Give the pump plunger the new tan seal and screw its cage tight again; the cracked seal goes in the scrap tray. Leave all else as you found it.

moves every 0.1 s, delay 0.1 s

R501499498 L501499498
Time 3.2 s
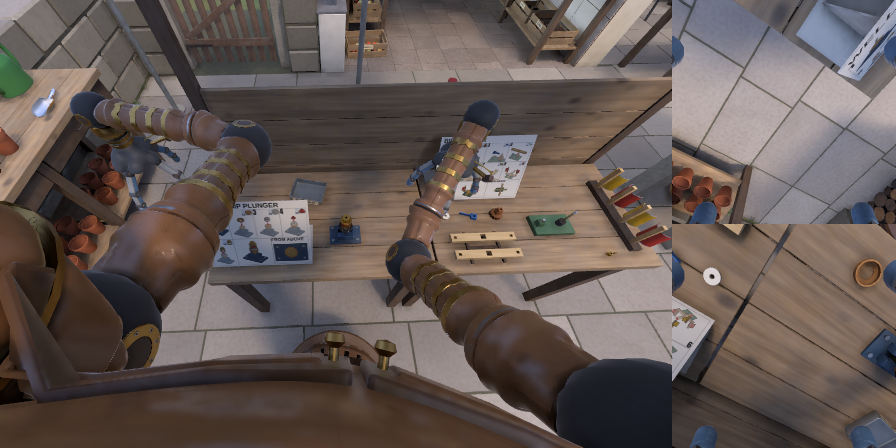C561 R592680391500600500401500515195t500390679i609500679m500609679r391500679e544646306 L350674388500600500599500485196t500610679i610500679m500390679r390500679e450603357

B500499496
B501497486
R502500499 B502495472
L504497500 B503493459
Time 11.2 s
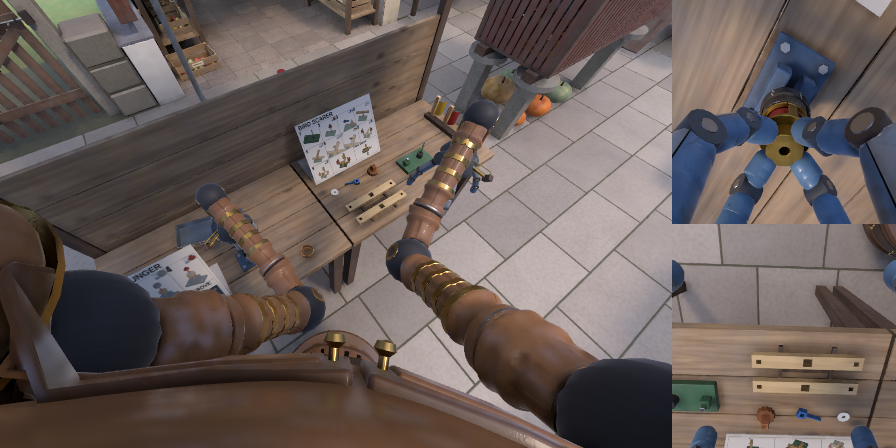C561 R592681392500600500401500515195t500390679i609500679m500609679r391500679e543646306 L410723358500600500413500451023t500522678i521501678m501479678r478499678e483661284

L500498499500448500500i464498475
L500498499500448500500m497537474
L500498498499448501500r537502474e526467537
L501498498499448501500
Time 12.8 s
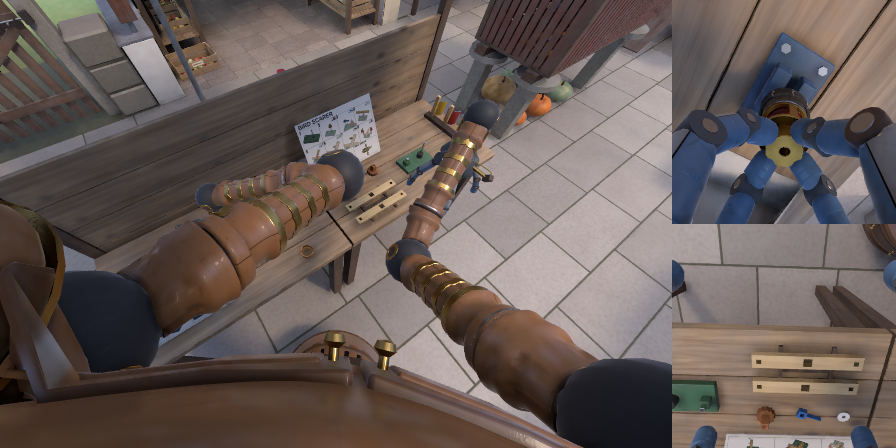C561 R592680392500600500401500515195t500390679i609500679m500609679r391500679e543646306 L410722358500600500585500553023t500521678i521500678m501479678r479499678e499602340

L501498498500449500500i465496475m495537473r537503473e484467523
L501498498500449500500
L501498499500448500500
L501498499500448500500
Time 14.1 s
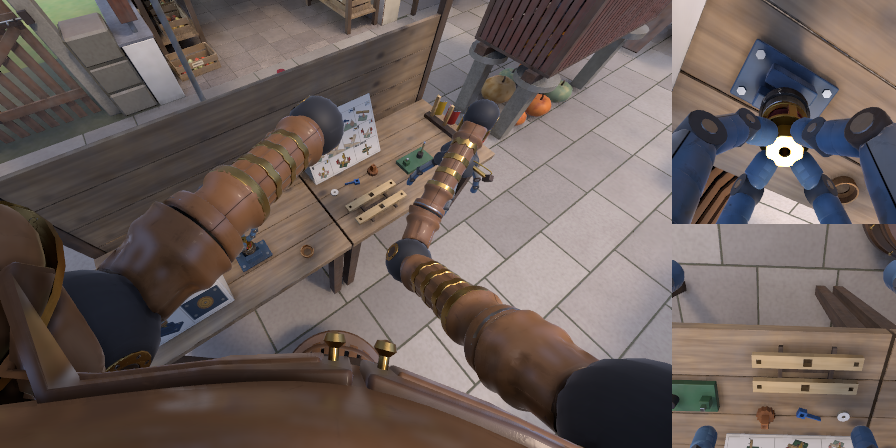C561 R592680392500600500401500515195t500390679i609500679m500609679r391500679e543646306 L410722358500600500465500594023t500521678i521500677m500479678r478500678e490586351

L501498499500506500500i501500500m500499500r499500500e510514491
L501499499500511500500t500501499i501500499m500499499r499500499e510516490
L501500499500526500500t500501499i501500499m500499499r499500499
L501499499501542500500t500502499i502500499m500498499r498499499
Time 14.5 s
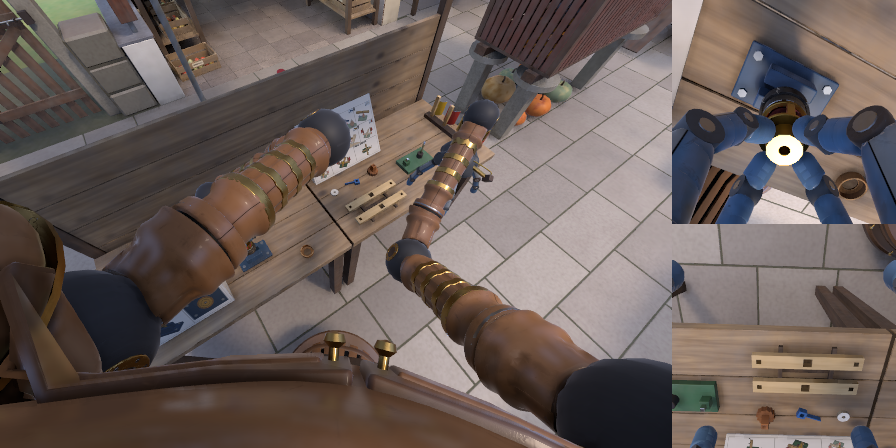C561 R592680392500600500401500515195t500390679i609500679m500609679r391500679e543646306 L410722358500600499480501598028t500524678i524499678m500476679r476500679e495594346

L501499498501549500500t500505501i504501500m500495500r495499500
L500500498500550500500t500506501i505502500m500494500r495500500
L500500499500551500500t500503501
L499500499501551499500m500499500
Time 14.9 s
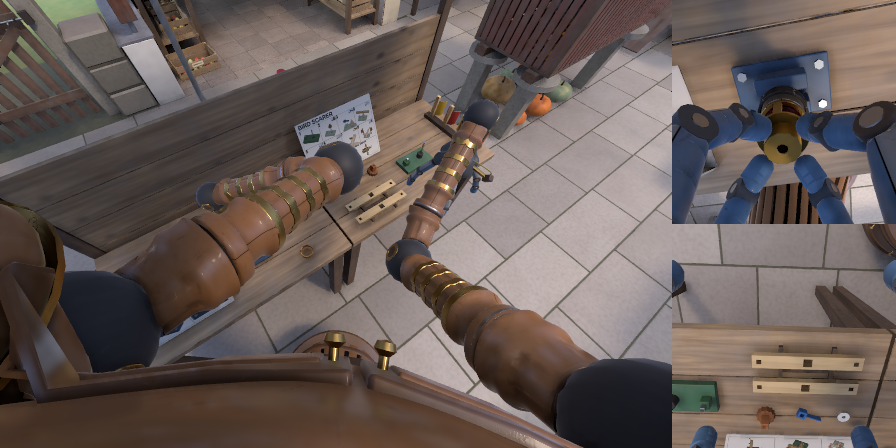C561 R592680392500600500401500515195t500390679i609500679m500609679r391500679e543646306 L410722358500600499552501585039t500530679i528500678m500471678r472500678e502608336

L499500499501550499500i500500501e504531477
L499500498500550500500
L500500498500550500500
L500499499501550499500
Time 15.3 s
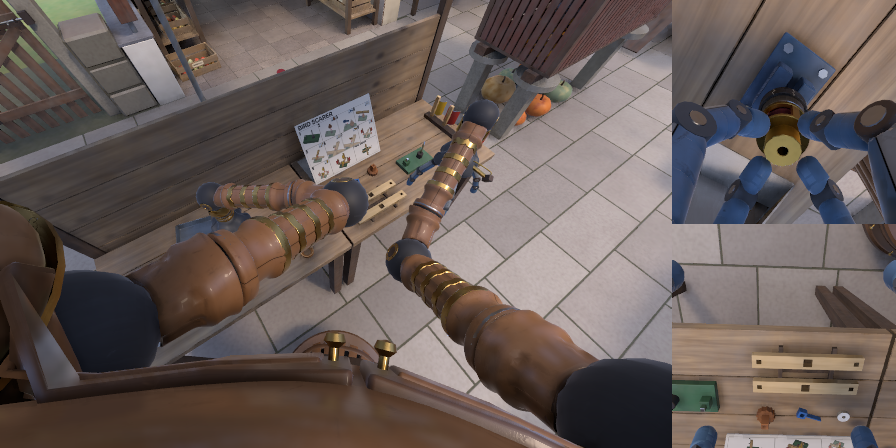C561 R592681392500600500401500515195t500390679i609500679m500609679r391500679e543646306 L410722358499600499597501523039t500529679i530500679m500471678r471500678e504623324

L500499499501550499500
L499500498500550500500e493532473
L499500499500550500500
L500500499500549499500
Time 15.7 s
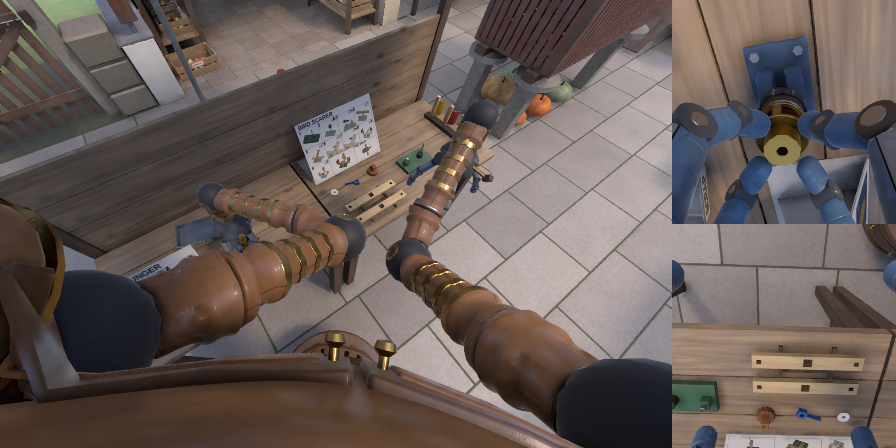C561 R592680392500600500401500515195t500390679i609500679m500609679r391500679e543646306 L410722358499600499586500448039t500529679i529500679m500471678r471500678e502637310

L500500499500545499500e487523479
L499500499501542499500
L500500499501543499500e484523477
L499500498500546499500
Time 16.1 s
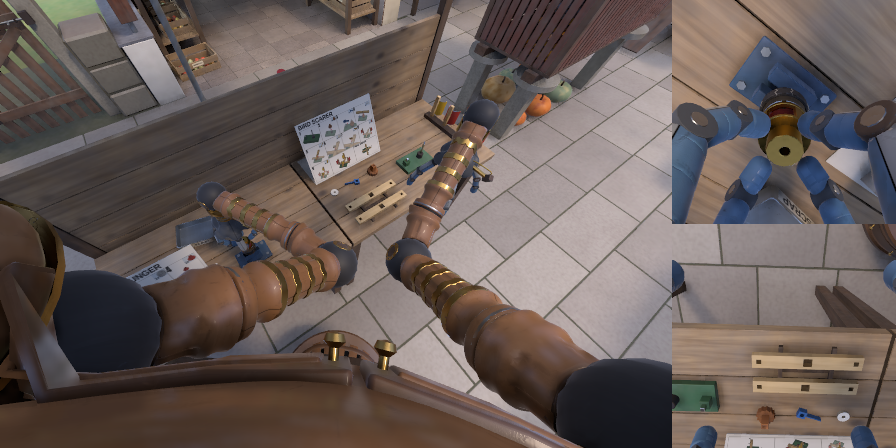C561 R592681392500600500401500515195t500390679i609500679m500609679r391500679e543646306 L410722358499600500532500405039t500529679i529500679m500471678r471500678e496648299

L500499499500549500500
L500500498500550500500
L500500498500545499500e471523475
L499500499500535499500
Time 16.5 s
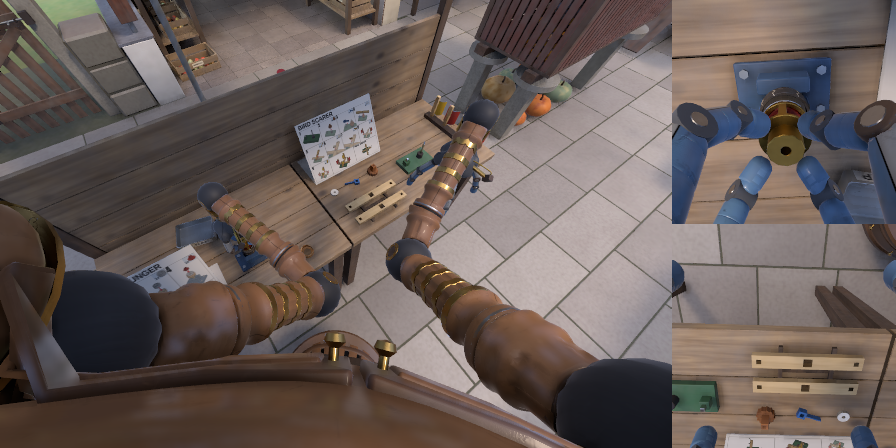C561 R592680392500600500401500515195t500390679i609500679m500609679r391500679e543646307 L410722358499600499459499409039t500529679i529500679m500471678r471500678e484661285

L500500499501523499500
L500499499501510499500
hold
hold
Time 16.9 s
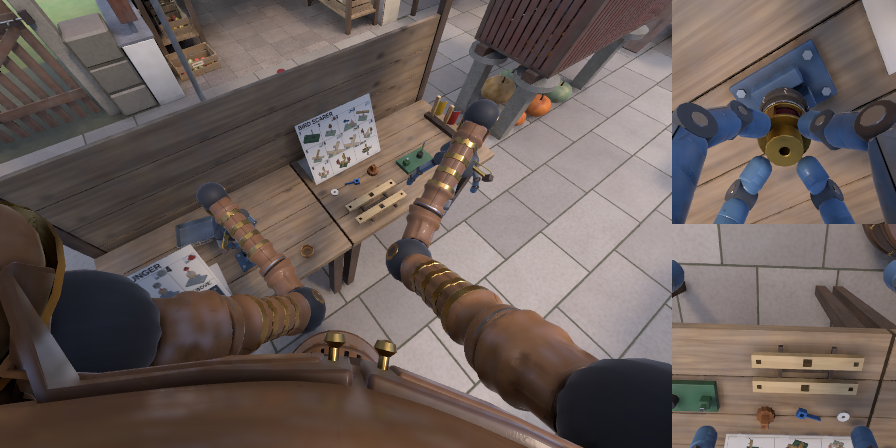C561 R592680392500600500401500515195t500390679i609500679m500609679r391500679e543646307 L410722358500600500435500424039t500529679i529500679m500471678r471500678e480663281

hold
L500500498500498500500t500495500i495500500m500504501r504500501
L500500499500497500500
L500499499500497500500t500495500i494500500m500505500r505500500
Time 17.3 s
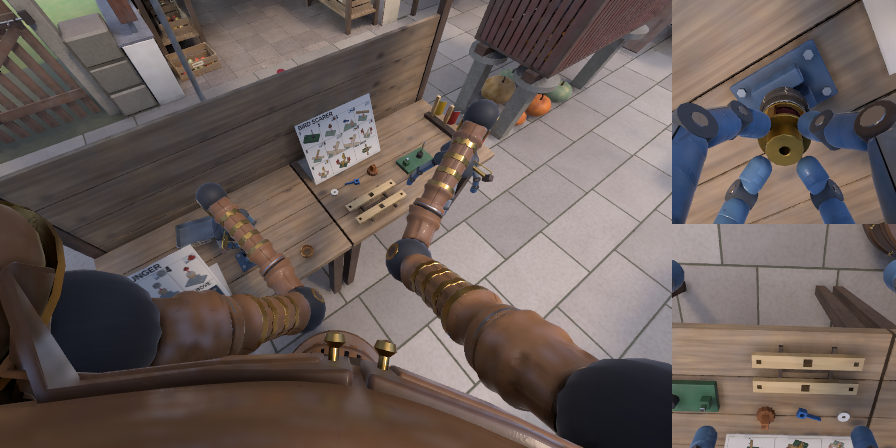C561 R592680392500600500401500515195t500390679i609500679m500609679r391500679e543646307 L410722358500600500436500423035t500527679i527500679m500472679r472500679e480663282

L500499499500496500500t500495500i494500499m500506499r506500499
L500499499500493500500t500495500i494500500m500506500r506500500
L500499499500488500500t500500499i499500500m500501500r505500500
L500500499500474500500t500490494i485499491m500514492r514500492
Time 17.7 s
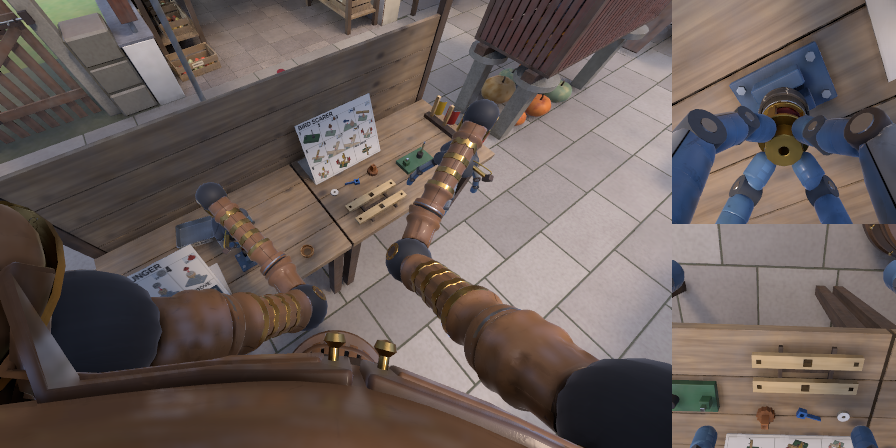C561 R592680392500600500401500515195t500390679i609500679m500609679r391500679e543646307 L410722358500600500444500417027t500523680i523501680m500476680r477500680e482662284

L500500499500461500500t500480488i471499481m499528482r528501482e527478528
L501499499500454500500t500476486i464498475m499535476r534501476
L501498499500451501500t500475484i462498473m498537474r536502474
L501498499500450501500
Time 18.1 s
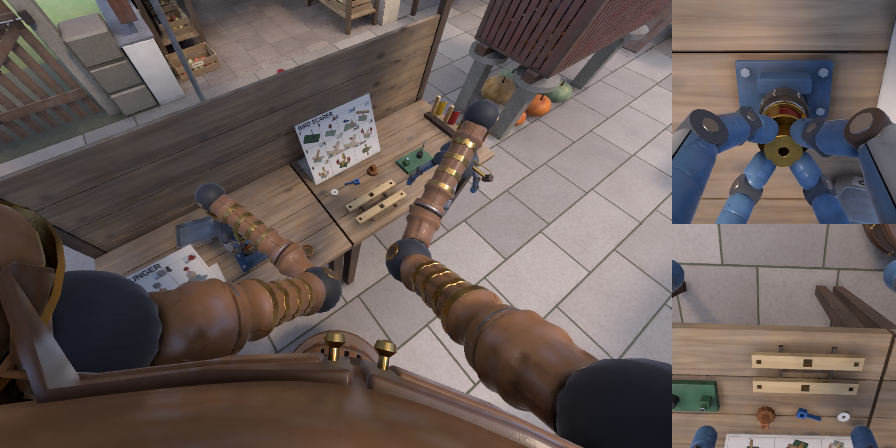C561 R592681392500600500401500515195t500390679i609500679m500609679r391500679e543646306 L410722358501600500501500400023t500521678i521501678m501478678r479499678e494651297

L501498499500450501500
L500498499500450500500e517465536
L500498499500450500500
L500498499499451501500
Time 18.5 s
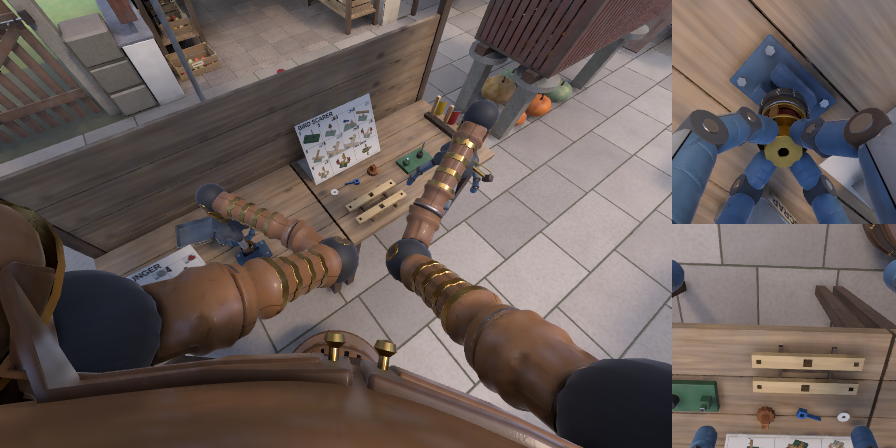C561 R592681392500600500401500515195t500390679i609500679m500609679r391500679e543646306 L410723358501600501570500429023t500520677i521501678m501478678r479499678e501636312

L500498499499451501500
L500498499500450500500t500476485i463497473m498537474r536503474
L500498499500450500500e501464533
L500498499500451500500
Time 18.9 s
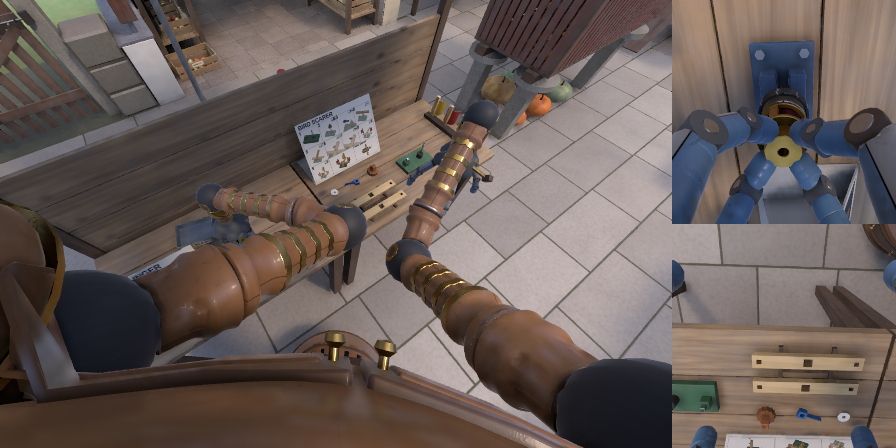C561 R592681392500600500401500515195t500390679i609500679m500609679r391500679e543646306 L410723358500600500600500498023t500520677i521501678m501478678r479499678e503621325

L500498499500451500500
L500498498499451500500
L500498498499450500500
L500498498499450500500
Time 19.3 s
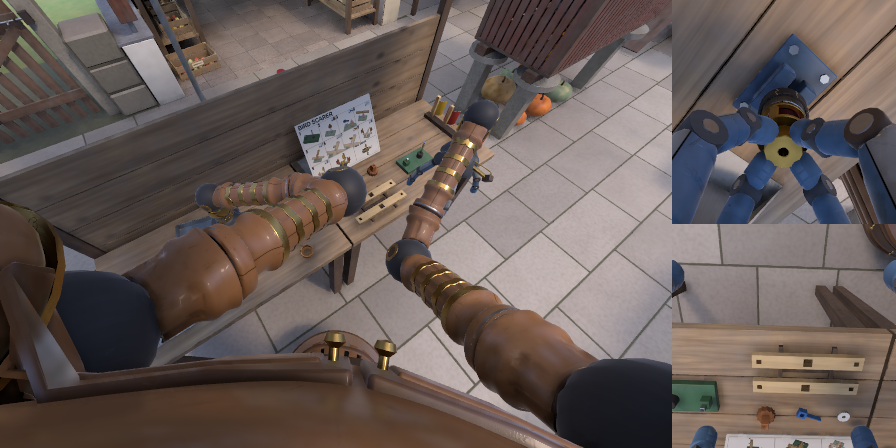C561 R592681392500600500401500515195t500390679i609500679m500609679r391500679e543646306 L410722358501600500574499568023t500520678i521501678m501478678r479499678e501607337

L500498498500451500500e488467524
L500498498500451501500
L501498498499450500500i463496474r536503474
L501498498499450500500
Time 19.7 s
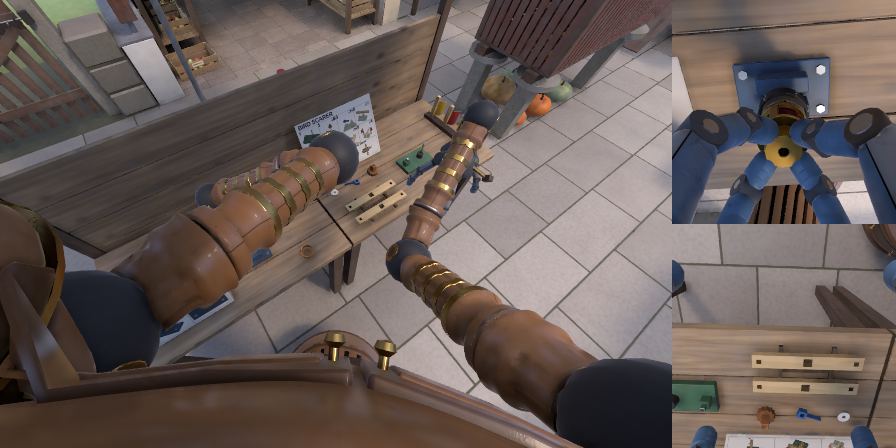C561 R592681392500600500401500515195t500390679i609500679m500609679r391500679e543646306 L410722358500600500506500600023t500521678i521501678m501478678r479499678e495593347

L501498498500451500500
L501498498500451500500e477471519
L501498498500452500500
L501498498500460500500e491490506
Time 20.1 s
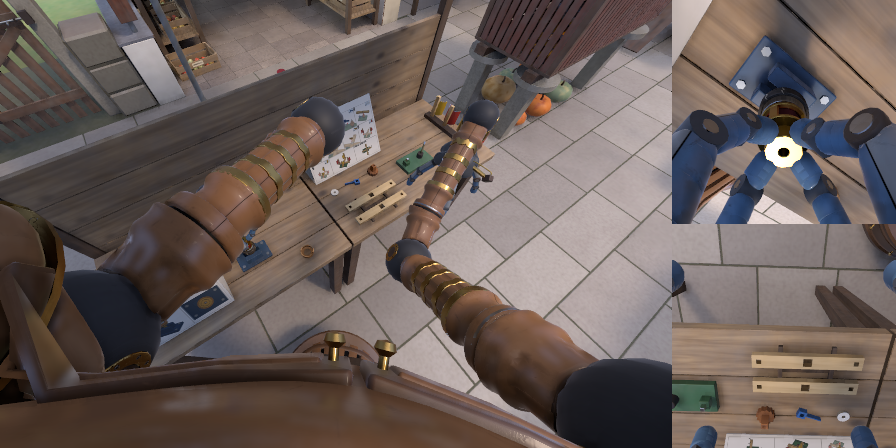C561 R592680391500600500401500515195t500390679i609500679m500609679r391500679e543646306 L410722358500600500435500576023t500520678i521501678m500478678r479499678e486581354

L501498499500471499500e500500500
L501498499500484500500
L501498499500495500500
Lt500478487i466496477m498534477r534504477
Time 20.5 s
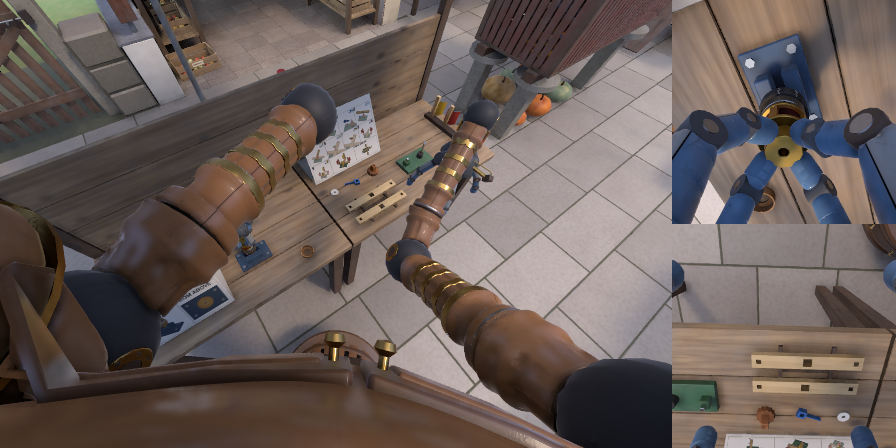C561 R592681392500600500401500515195t500390679i609500679m500609679r391500679e543646306 L410722358500600500412499547023t500521678i521501678m500478678r479500678e486581354

Lt500477486i465495475m498535475r535504475
Lt500482489i471497481m498529481r529503481
L501498499500502500500t500494497i489499495m500511495r510501495
L501498499500503500500t500501500i501500500m500499500r500499500
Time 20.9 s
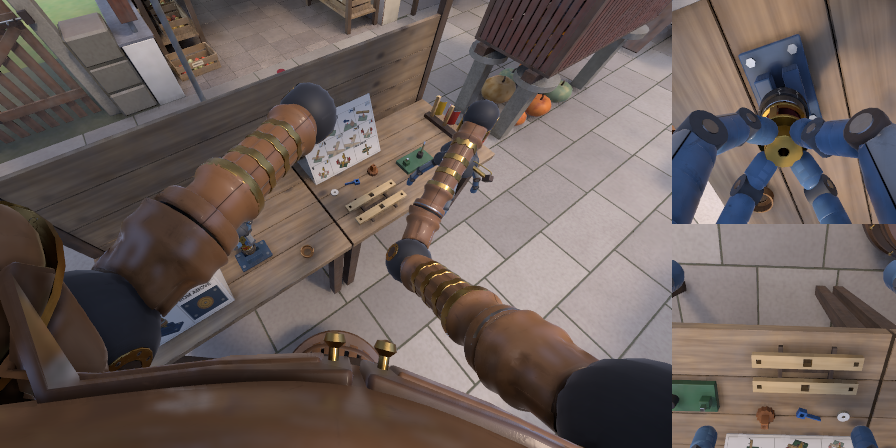C561 R592681392500600500401500515195t500390679i609500679m500609679r391500679e543646306 L410722358500600500412500548023t500521678i521500678m500478678r478500678e486581354

L501499499500506500500t500501500i501500500r499500500
L501499499500511500500t500501499i501500499m500498499r499499499
L501499499500526500500t500501499i501500499m500498499r498499499
L500499498500542500500t500504500i505500500m501496500r495499500
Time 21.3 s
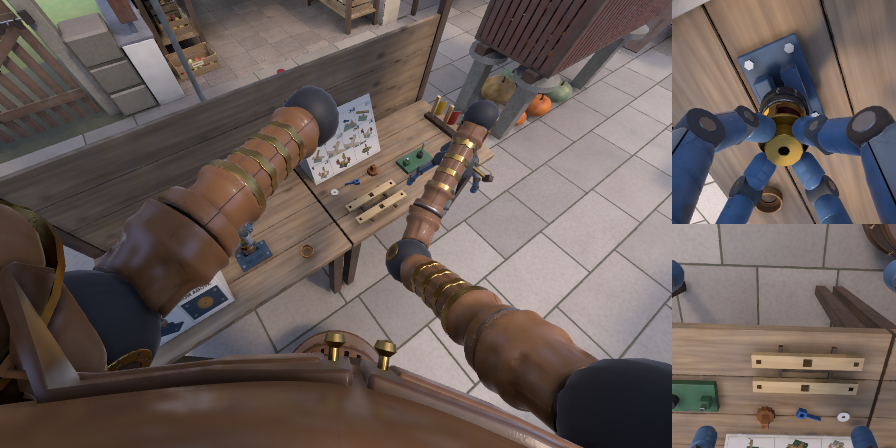C561 R592681392500600500401500515195t500390679i609500679m500609679r391500679e543646306 L410722358500600500420500561029t500524678i524500679m500476678r476500678e489584352

L500499498500549500500t500505500i505500499m501495500r494500500
L500500498500550500500t500505501i505500500m500497501
L500500499501550499500t500502501i502500501r498501501
L500500499501550499500e512529481
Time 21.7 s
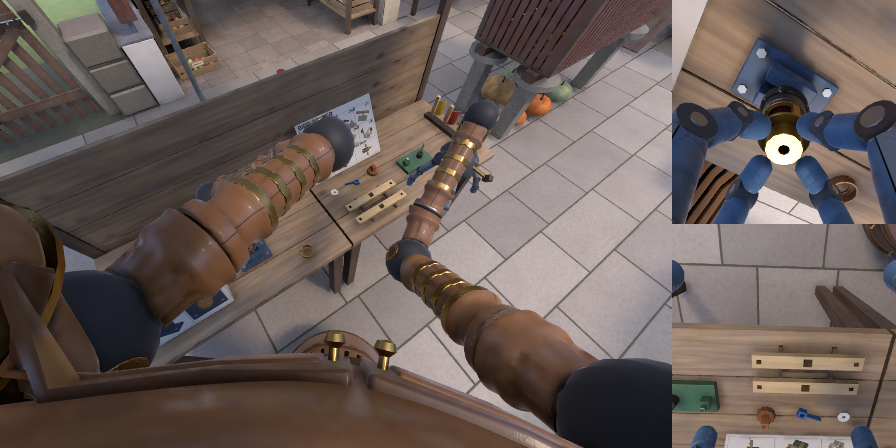C561 R592681392500600500401500515195t500390679i609500679m500609679r391500679e543646306 L410722358500600499483501599039t500529678i529500678m500471679r471500678e497598344

L500500499501549500500
L500500498500549500500i499500500r501500500
L500499498500550500500
L500499499501550499500
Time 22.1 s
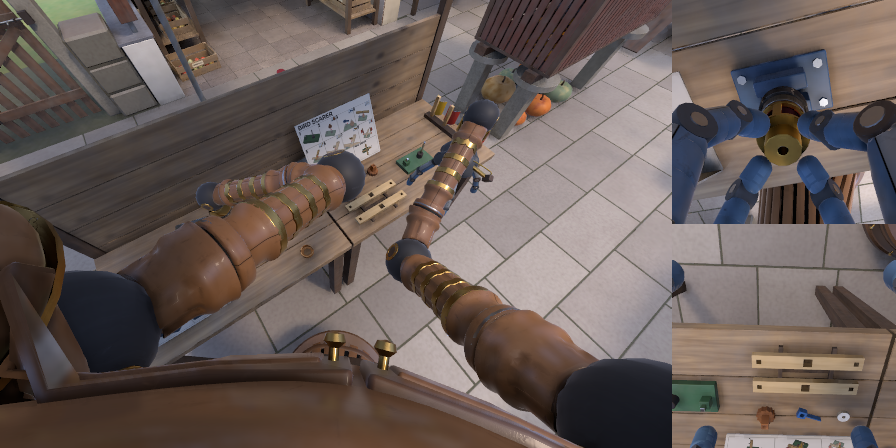C561 R592680392500600500401500515195t500390679i609500679m500609679r391500679e543646306 L410722358500600499557501582039t500529679i529500679m500471679r470500679e503611333

L499500499501549499500
L499500499500549500500e500531476
L500500499500549500500
L500500499501550499500
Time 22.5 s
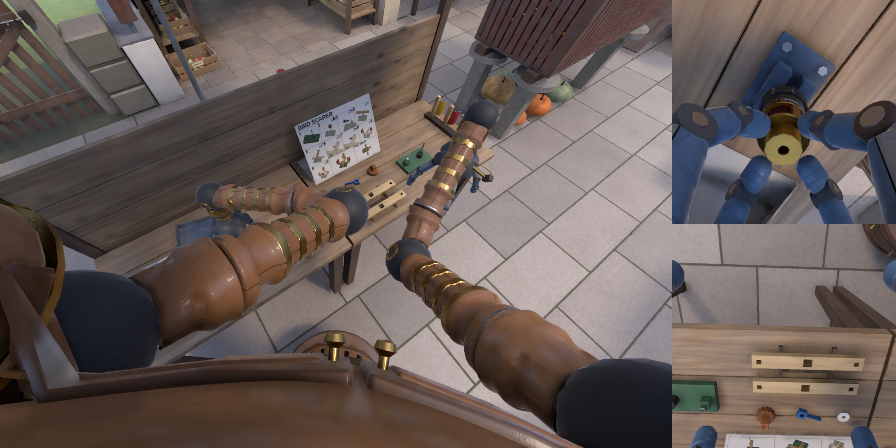C561 R592680392500600500401500515195t500390679i609500679m500609679r391500679e543646306 L410722358499600499598501520039t500529679i529500679m500471679r471500679e504626321

L500500498501550499500
L499500498500549499500
L499500499500549499500
L500500499501549499500
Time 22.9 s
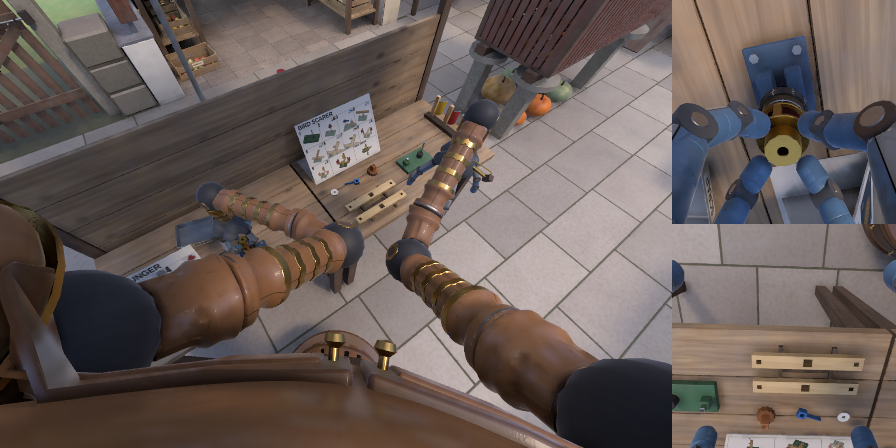C561 R592680392500600500401500515195t500390679i609500679m500609679r391500679e543646306 L410722358500600499584500446039t500529679i529500679m500471679r471500679e500641307

L500500499501550500500e482529470
L499500499500550500500
L500500499500549499500
L500500498500549499500
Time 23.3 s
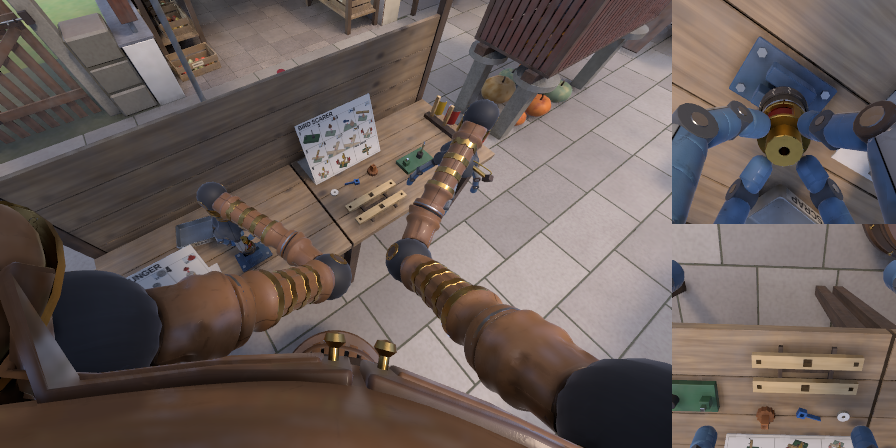C561 R592681392500600500401500515195t500390679i609500679m500609679r391500679e543646306 L410722358499600499522500403039t500529679i529500679m500471679r471500679e491655292

L499499499501550499500
L499499499501550499500
L500500498500549499500e463521474
L500500498500548499500
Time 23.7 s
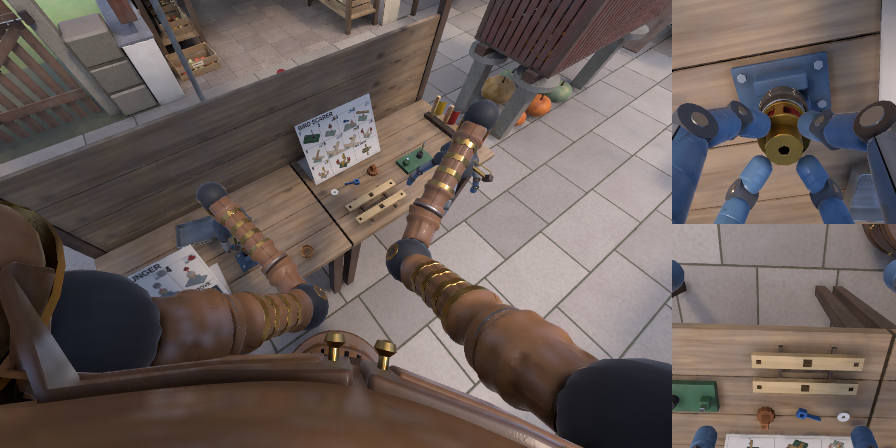C561 R592681392500600500401500515195t500390679i609500679m500609679r391500679e543646307 L410722358499600500448499415039t500529679i529500679m500471679r471500679e476666278

L500500499500540499500
L500499499500530499500
L500499499501516499500
hold
